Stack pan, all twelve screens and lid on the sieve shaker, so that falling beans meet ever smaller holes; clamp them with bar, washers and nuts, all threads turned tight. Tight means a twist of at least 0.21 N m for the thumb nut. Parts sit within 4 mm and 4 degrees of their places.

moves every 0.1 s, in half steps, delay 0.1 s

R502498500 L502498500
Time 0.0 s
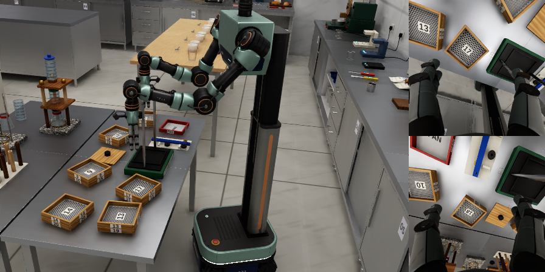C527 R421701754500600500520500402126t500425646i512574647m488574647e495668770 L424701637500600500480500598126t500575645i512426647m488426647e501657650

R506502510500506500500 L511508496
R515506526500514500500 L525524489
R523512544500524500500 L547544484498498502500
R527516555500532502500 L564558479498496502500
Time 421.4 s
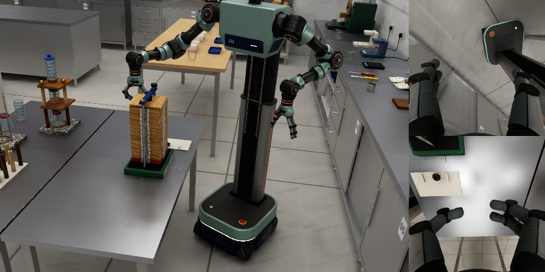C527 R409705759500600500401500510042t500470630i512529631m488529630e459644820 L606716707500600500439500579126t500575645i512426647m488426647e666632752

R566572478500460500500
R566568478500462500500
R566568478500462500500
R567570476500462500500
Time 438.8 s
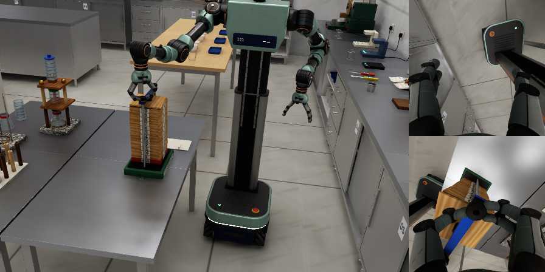C527 R430667670501600500404501471021t500478629i512518630m488515630e466626738 L634716754500600500411500546126t500575645i512426647m488426647e670632820

R504500499500578500500
R504500499500554500500
R502500498500542500500
R502500498500540500500t500510496m500493497
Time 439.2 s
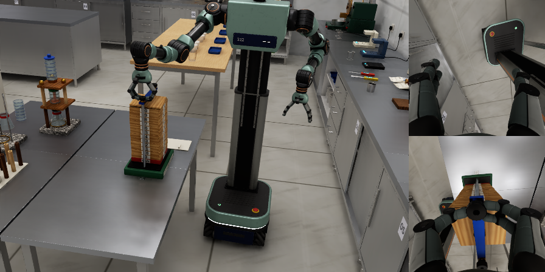C527 R431667670501600500403501522021t500478629i512518630m488515630e466626738 L635716754500600500411500546126t500575645i512426647m488426647e670632820

R502500498500540500500
R502500498500542500500
R502500498500540500500
R502500498500540500500
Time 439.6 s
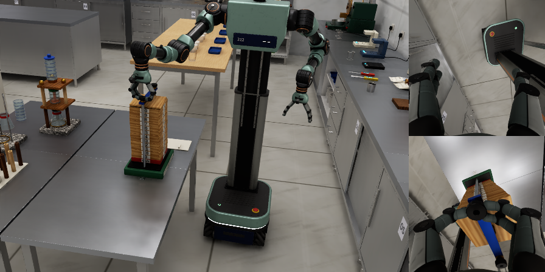C527 R431667670501600500413501549021t500479629i512518630m488515630e466626738 L635716754500600500411500546126t500575645i512426647m488426647e670632820

R502500498502540500500
R502500498502540502500
R500500498500542502500
R500502498500546500500
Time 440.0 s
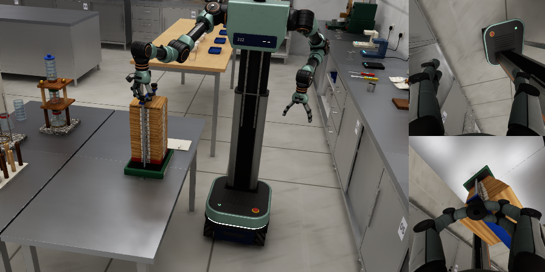C527 R431667670500600501430500571021t500479629i512518630m488515630e466626738 L635716754500600500411500546126t500575645i512426647m488426647e670632820

R500500498500568500500
R500500498500598500500
R500502498500612500500
R500502498502614500500
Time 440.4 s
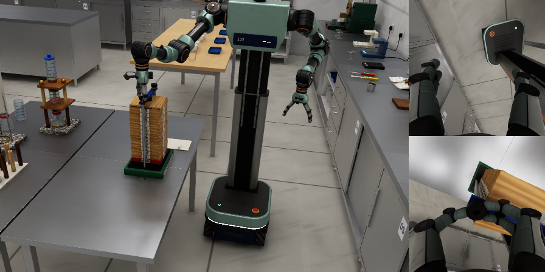C527 R431667670501600500477500597021t500479629i512518630m488515630e466626738 L635716754500600500411500546126t500575645i512426647m488426647e670632820

R500500500502586500500
R498500500500542500500
R500498502500500500500
hold
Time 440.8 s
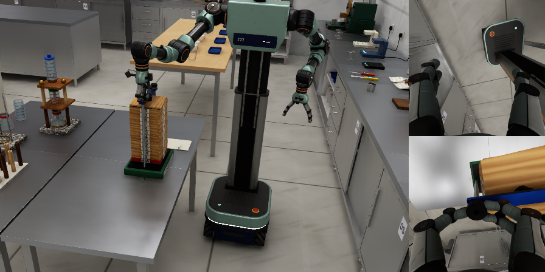C527 R431667669501600500524499597021t500479629i512518630m488515630e466626738 L635716753500600500411500546126t500575645i512426647m488426647e670632820

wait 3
Rt500509496m500493496
Rt500504498i500495498m500496498
R500500502498500502500t500499500i500499500m500500501
Rt500498500i500501500m500502500
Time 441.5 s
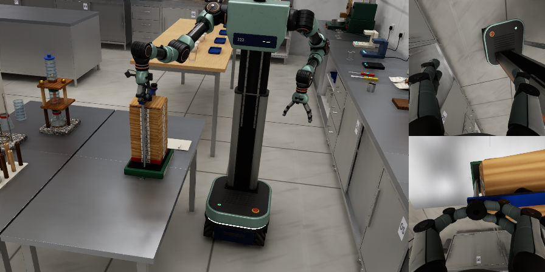C527 R431667669501600501520499598021t500478630i512518630m488515630e466626738 L635716753500600500411500546126t500575645i512426647m488426647e670632820

R500500502500492500500t500497500i500503500m500503500
R500500502500456500500t500497500i500504500m500504500
R498498500500416500500t500495500i500507500m500509500
R498498502500396500500t500497500i500507500
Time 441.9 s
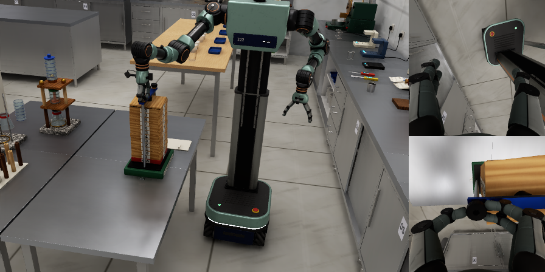C527 R431667669500600500507500600027t500475630i512521630m488518631e466627738 L635716753500600500411500546126t500575645i512426647m488426647e670632820

R500496502500392500500t500499500i500504500
R502498502500390500500i500501500
R500498502500392500500t500501500i500499500
R500498502500388500500
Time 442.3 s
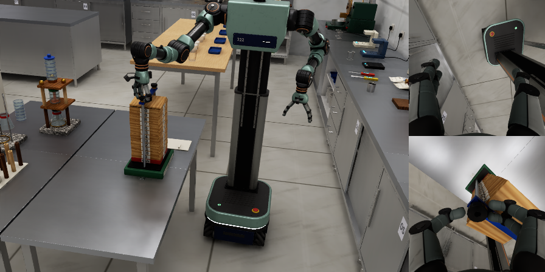C527 R431667669500600500436500577036t500473630i512527630m488525631e466626738 L635716753500600500411500546126t500575645i512426647m488426647e670632820

R502496502498392500500
R502496502498390500500
R502498502500390500500
R502498502500392500500
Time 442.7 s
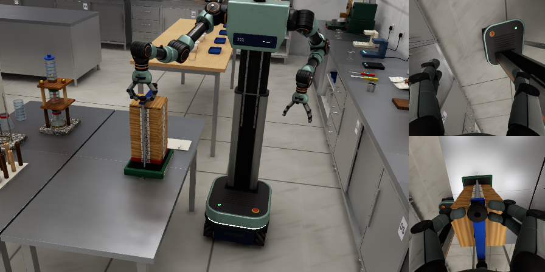C527 R431667669500600500400500508035t500473630i512526630m488526631e466626738 L635716753500600500411500546126t500575645i512426647m488426647e670632820

R502498502500396500500
R500498502500436500500
R500498502500476500500
hold
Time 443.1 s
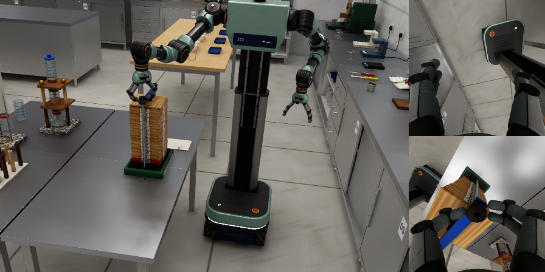C527 R430667669500600500417500444035t500473630i512526630m488526631e466626738 L635716753500600500411500546126t500575645i512426647m488426647e670632820

hold
Rt500504500i500496500m500496500
Rt500505500i500495500m500495500
Rm500495500
